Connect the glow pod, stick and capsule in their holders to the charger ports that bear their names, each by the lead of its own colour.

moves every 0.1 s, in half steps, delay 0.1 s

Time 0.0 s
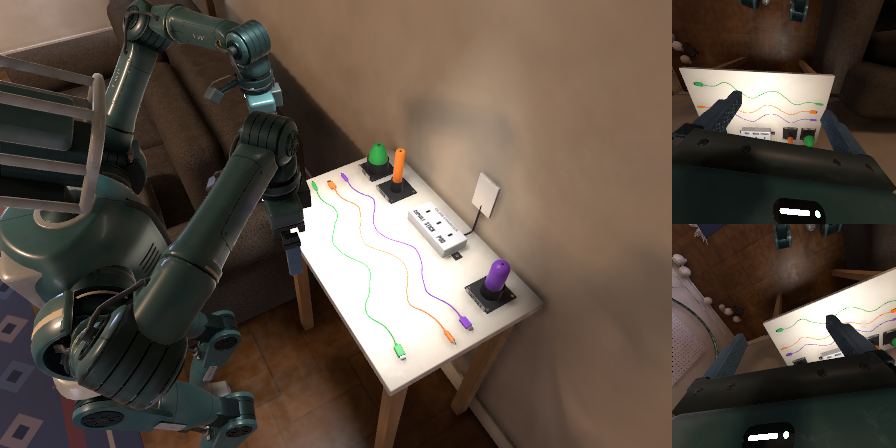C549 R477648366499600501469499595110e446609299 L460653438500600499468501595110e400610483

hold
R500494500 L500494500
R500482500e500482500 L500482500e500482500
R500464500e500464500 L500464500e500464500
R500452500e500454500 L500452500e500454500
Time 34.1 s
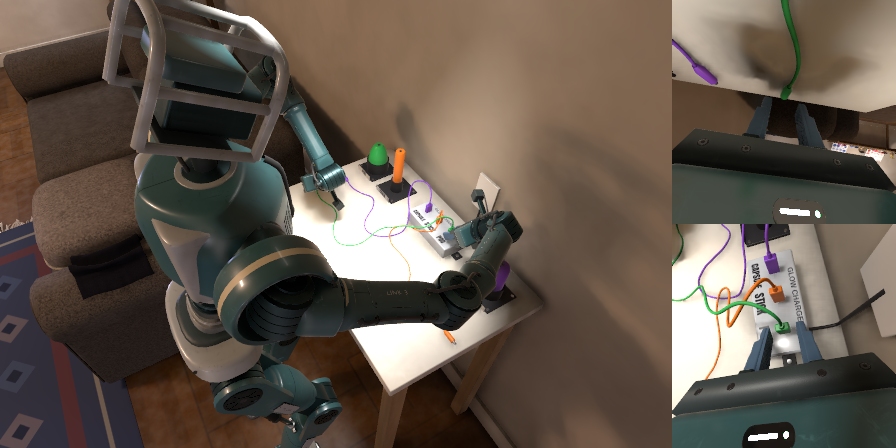C549 R574737443470577556588500547034e547675355 L477745504472569567408499462034e454656510

R511466478467500481500 L499520502
R512472479468500484500 L500512500
R509482487478500489500
hold
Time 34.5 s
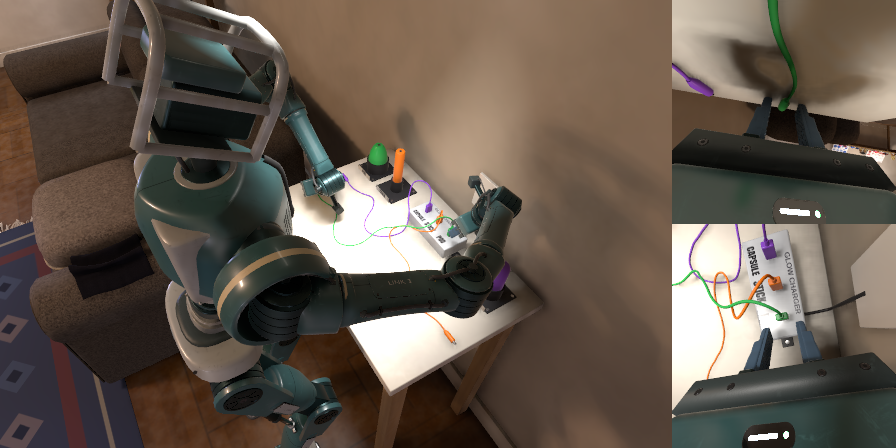C549 R576731439480590538588500547034e550665356 L477748504472569567407500462034e455659509

hold
L500504500498500499466
hold
hold
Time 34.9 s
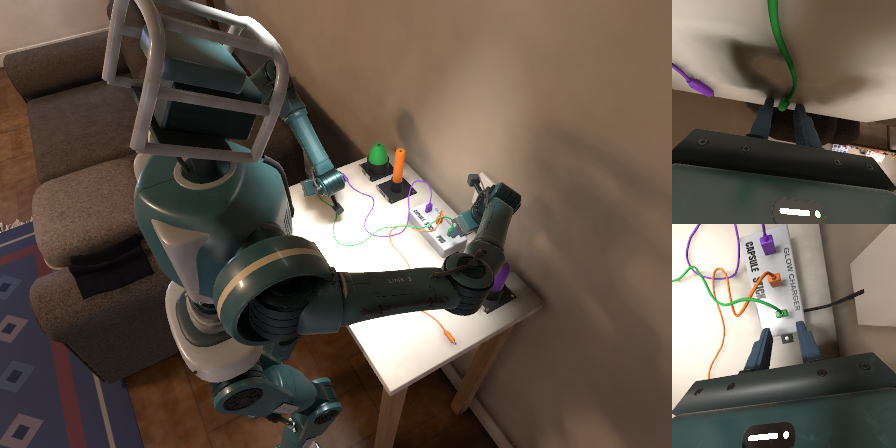C549 R576730439481591536588500547034e550664356 L477748504472569567407500462024e455659509

hold
hold
hold
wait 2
R502482492492500494500 L502484501497498496500
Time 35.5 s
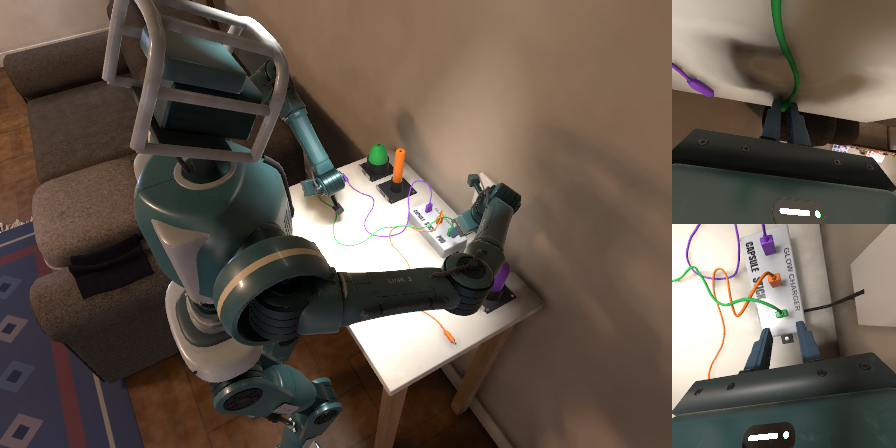C549 R576730439480591536588500547034e550664356 L477748504472569567407500462010e455659509

R505464480481500488500 L503466499493496492500
R505450462474498485500 L506456496487492485500
R500452446470498483500 L511456496482488478500
R493462434469498482500 L515460496478486476500
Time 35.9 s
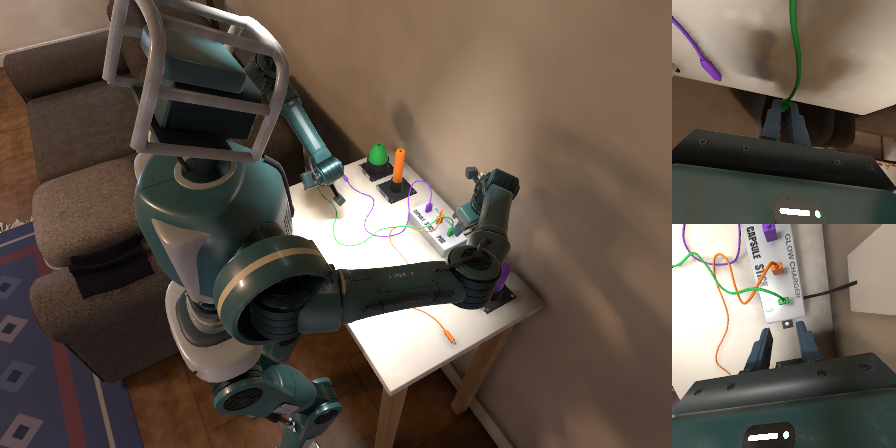C549 R577723433488597523588499548034e552657355 L478742504476576561409504458010e450655511

R487474427467498481500 L519464498477484475500
R485486421467500481500 L522466500477484475500
R482496420467500481500 L527466500478486473500
R480504419467498481500 L530468499478486473500
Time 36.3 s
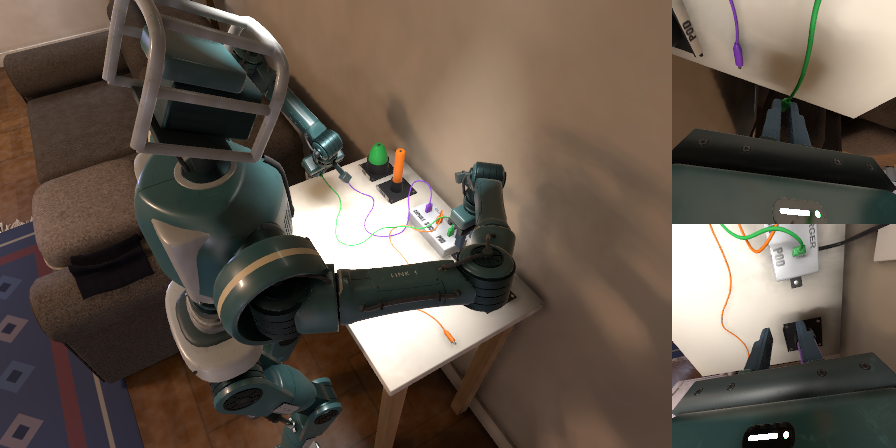C549 R574718417502600500587499549034e553647348 L483734504485588545416513447010e438649516

R479510420467498481500 L531470500478484473500
R478514422465500480500 L535470502477484475500
R479518425467500481500 L537472503477486475500
R478520427467498481500 L538474505478486473500
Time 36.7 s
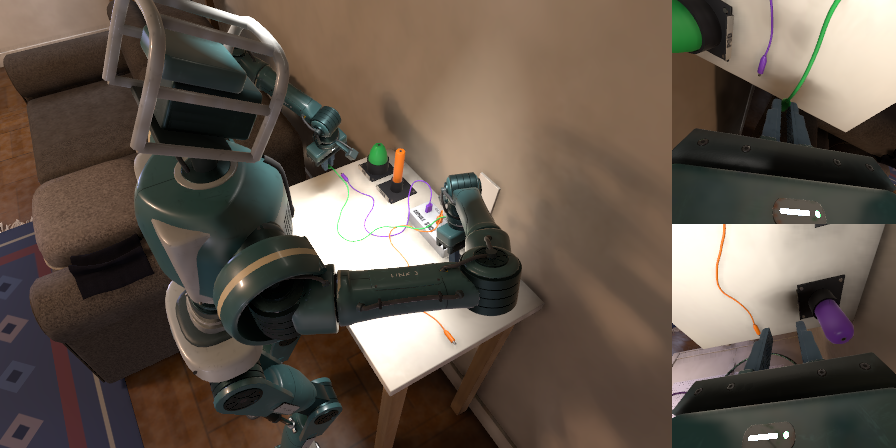C549 R569720401516596475587498550034e554643344 L490727504499596528426518435010e428646517

R478524427466498483500 L538474505478486473500
R479528429467498481500 L540474504478486473500
R480532432467500481500e498508521 L542476505476484472500
R481536439469500482500 L542478505475484474500e483496498
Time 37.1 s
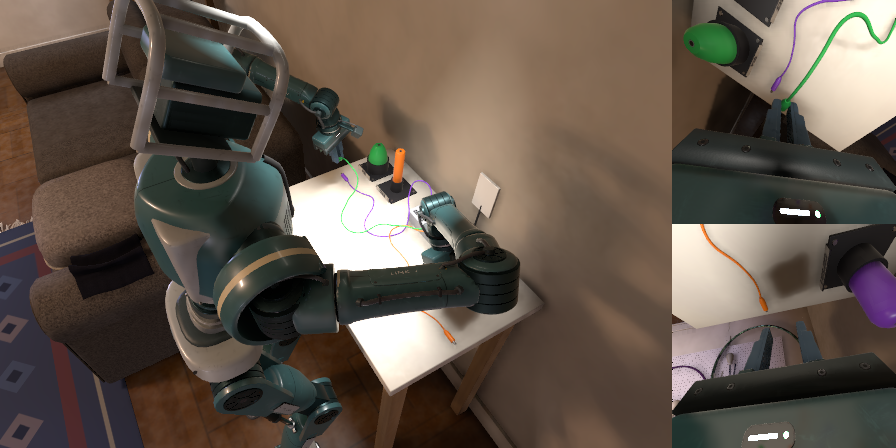C549 R565725385529584454586499552034e554643344 L498722505516598512437520425010e420646517

R485538450470500483500 L543478508477486475500
R488542465478498489500 L545478509478486473500
R493542479487500494500 L543484508478486473500
R496526489495500497500 L544484511478484473500
